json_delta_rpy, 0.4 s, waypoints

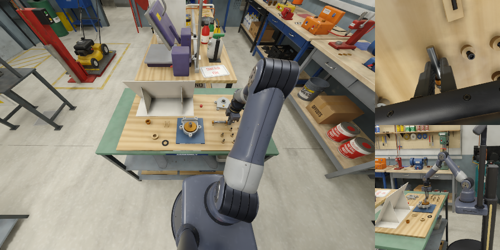R 524 -129 38, -1 0 -100, -100 1 1, 11. Base. Head 0 54. Camera 14 153 714, 58 0 -81, 0 -100 0

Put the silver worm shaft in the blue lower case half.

{"arm": {"position": {"x": -4.5, "y": 45.7, "z": 56.2}, "rotation": {"roll": 0.0, "pitch": -0.1, "yaw": -0.2}, "grip": 0.00}}
